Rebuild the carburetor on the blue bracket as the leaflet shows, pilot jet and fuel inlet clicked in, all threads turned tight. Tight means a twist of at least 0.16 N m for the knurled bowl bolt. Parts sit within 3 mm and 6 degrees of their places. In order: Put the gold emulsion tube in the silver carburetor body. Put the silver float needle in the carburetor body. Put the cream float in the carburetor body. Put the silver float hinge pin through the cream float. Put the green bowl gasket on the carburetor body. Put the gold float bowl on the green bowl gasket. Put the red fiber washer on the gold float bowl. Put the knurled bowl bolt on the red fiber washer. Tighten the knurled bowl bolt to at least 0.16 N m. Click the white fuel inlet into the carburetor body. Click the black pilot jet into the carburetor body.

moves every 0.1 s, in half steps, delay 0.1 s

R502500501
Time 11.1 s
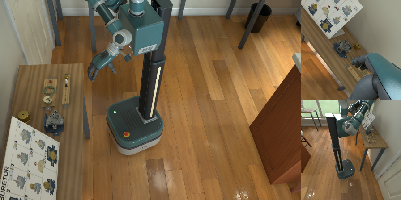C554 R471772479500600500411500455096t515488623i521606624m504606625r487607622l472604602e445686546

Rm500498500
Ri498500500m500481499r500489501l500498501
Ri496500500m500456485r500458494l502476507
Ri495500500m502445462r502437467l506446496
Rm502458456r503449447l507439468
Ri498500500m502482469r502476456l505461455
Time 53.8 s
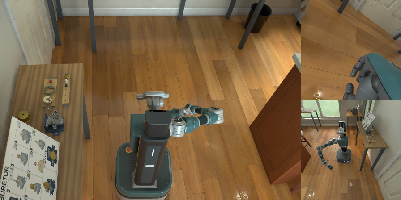C554 R598999562497600501403497522006t517531606i518562607m507543575r490540566l478539559e651899510

R524584480500498497500
R519564484
R513542492500500497500
R509528494e490528490
R505516496501500498500e494520491
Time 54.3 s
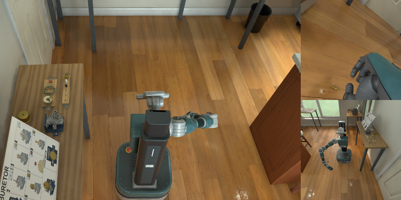C554 R604999558499600500402499521006t517531606i518562607m507543575r490540566l478539559e646913509

R503512495e497516490
Re496510495
R500502500
hold
hold
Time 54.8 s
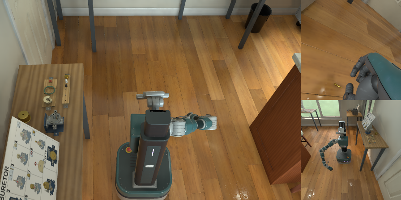C554 R605999557499600500402499521006t517531606i518562607m507543575r490540566l478539559e645916507

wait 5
R502498501
hold
hold
hold
R497508500500498500500
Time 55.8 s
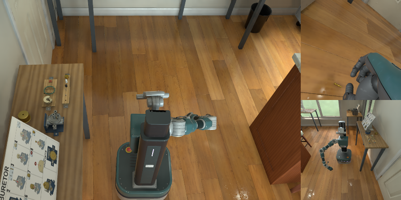C554 R605999557499600500402499521006t517531606i518562607m507543575r490540566l478539559e645916507

R496522499
R491544499500496500500
R490558497501494498500
R490558497501494498500
R493546500501494498500
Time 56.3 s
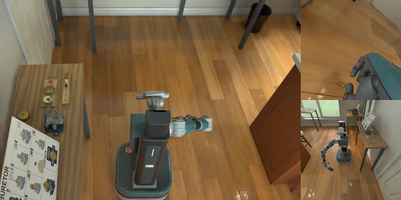C554 R604999557500600500401500517006t517531606i518562607m507543575r490540566l478539559e639923508

R494532501
R496522499500498500500
R497514500
R500508500
R500506500501498498500
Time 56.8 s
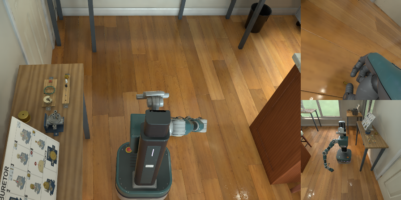C554 R603999558499600500401499515006t517531606i518562607m507543575r490540566l478539559e632930510

R500502500
hold
hold
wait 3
R500506500
R500514500497502500500e481520496
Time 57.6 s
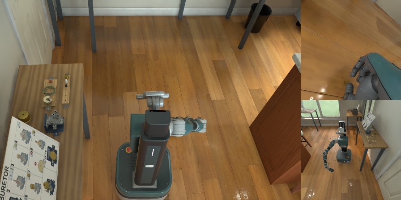C554 R603999558500600500401500514006t517531606i518562607m507543575r490540566l478539559e631931510

R498520499e473528496
R498520499e471526496
R500518497e476520500
R501512498e482512502
Re489506502
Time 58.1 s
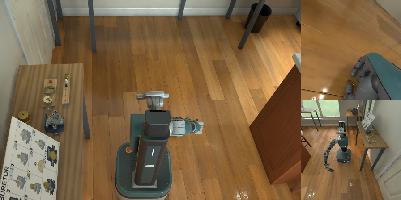C554 R603999557500600499401500515006t517531606i518562607m507543575r490540566l478539559e625936509

R500500500
hold
hold
hold
R500500500
R500502500
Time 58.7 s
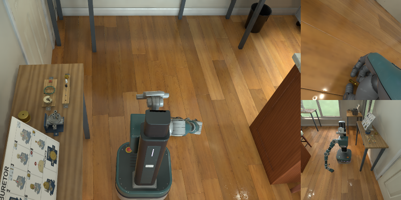C554 R603999557500600499401500515006t517531606i518562607m507543575r490540566l478539559e624937510

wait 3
Ri499500501
hold
Ri499501501
hold
hold
Rt500505500i500496500
hold
Ri501495500
Ri500495500
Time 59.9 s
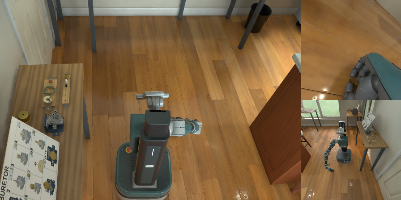C554 R603999558500600499401500515001t518535606i518560607m507543575r490540566l478539559e624937510

R501502498
Rt500501500i501496500
Rt500502500i501496500
Ri501496500
Rt500503500i500496500
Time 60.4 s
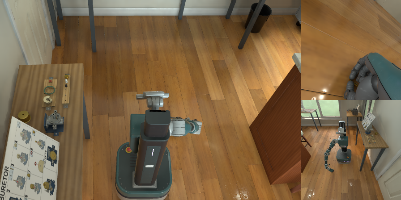C554 R603999558499600499401500515000t518537606i519555607m507543575r490540566l478539559e623937510

Rt500499500i499500500
Rt500501499i500498499m500500499
Rt501503498i501497498m500500497r500500497l501500497
hold
Rm500500497r500500497
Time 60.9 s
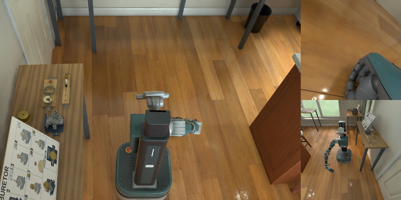C554 R603999558499600499401500515000t518538606i519554607m507543573r490540564l479539558e623937510

Rm500500497r500500497l500500498
Rm500500497l500500498
Rm500500497r500500497l500501498
R502498497m500500497r500501497l501501498
R502494497
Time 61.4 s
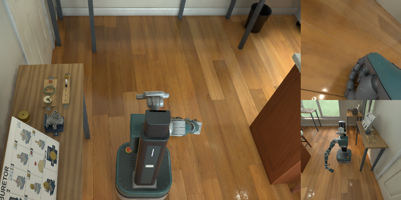C554 R603999558499600499401500515000t518538606i519554607m507544568r490540560l479540554e623937510

R501488498m500500497l500501498
R499484502
R502484501m500501498r499501499
R500488500
R500490500
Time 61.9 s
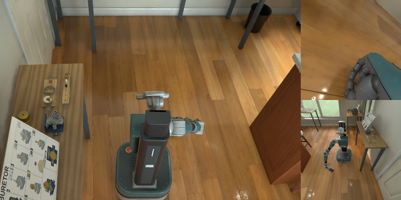C554 R603999557500600499401500515000t518538606i519554607m507544564r490541558l478541552e627935509

hold
R500494500
hold
R500498500
hold
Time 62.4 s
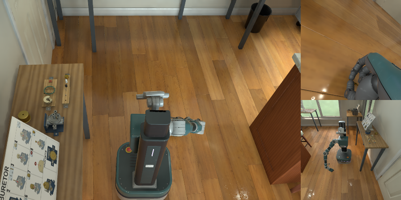C554 R603999557500600499401500515000t518538606i519554607m507545564r490542558l478541552e629934509

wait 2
R500486500
R500470500
R499450502500502500500
R495436504e551448494
R487418508500504500500e556438498
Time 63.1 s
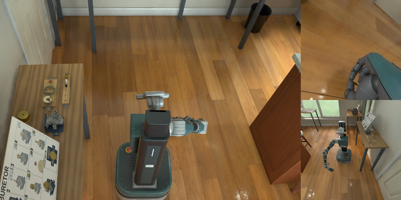C554 R603999558500600499401500515000t518538606i519554607m507545564r490542558l478541552e634930507

R480408511500506500500e553432498
R474400513500508500500e547430499
R472398515500508500500e540430502
R470396515500510500500
R470396515500510500500
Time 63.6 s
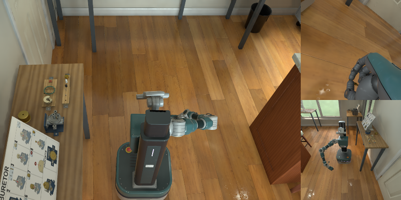C554 R598999560500600500402500521000t518538606i519554607m507545564r490542558l478541552e647913507

R468394517500510500500
R468396517500508500500
R470396515499508502500e517446500
R471396514499510502500
R468396517500510500500
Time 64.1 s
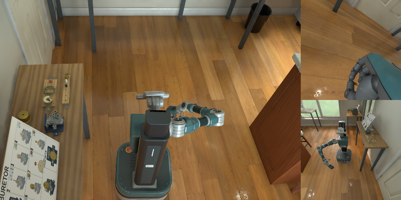C554 R589989565500600500404500530000t518538606i519554607m507545564r490542558l478541552e654895507

R470398515498510499500
R470396515498510499500
R470396515500510500500
R467396516500508500500
R470396515500508500500e499470509
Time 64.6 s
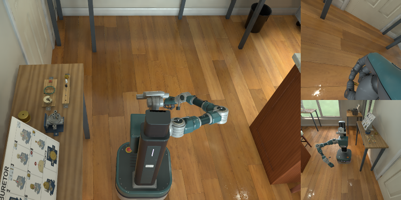C554 R582965569500600500407500537000t518538606i519554607m507545564r490542558l478541552e656887506

R470396515500510500500e497468510
R468396514500510500500e494470515
R467398516500508500500e496470517
R467396516500508500500
R468396514500510500500
